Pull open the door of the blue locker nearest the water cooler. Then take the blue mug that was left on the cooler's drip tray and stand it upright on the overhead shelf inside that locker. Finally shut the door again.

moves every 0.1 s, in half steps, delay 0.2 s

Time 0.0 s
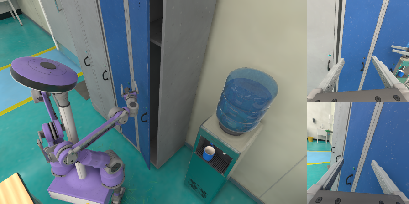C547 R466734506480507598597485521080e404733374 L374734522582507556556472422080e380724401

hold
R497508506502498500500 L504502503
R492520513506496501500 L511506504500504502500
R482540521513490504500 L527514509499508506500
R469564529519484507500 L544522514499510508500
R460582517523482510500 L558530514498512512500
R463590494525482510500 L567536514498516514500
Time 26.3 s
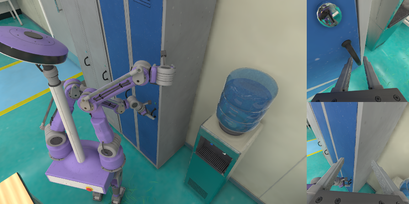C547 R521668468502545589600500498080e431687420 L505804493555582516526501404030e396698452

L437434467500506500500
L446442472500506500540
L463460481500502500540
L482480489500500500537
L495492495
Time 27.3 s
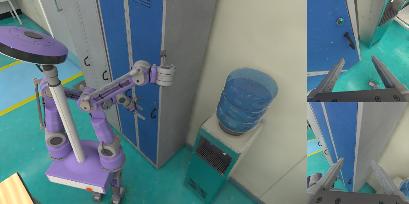C547 R521668468502545589600500498080e431687420 L491789486555582514523501403080e375688443

hold
hold
hold
hold
hold
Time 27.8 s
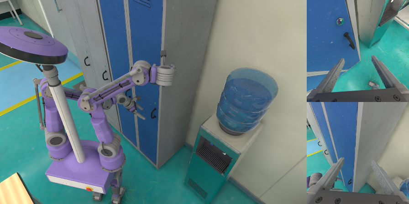C547 R521668468502545589600500498080e431687420 L491789486555582514523501403080e375688443

done
